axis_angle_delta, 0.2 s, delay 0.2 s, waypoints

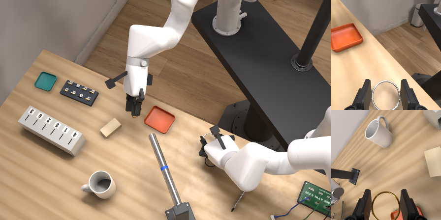R 629 -73 160, 50 60 -63, 13 -77 -63, 44. L 432 131 50, -3 -83 -56, -100 3 0, 45. Camera 759 537 1426, -16 -39 -91, -87 48 -5

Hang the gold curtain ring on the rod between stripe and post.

right position: -0.7 -0.1 1.4; rotation: 0.27 0.54 -0.79 18.9; gripper: 3.5
left position: 0.0 0.4 0.6; rotation: -0.62 0.21 -0.76 0.1; gripper: 3.5
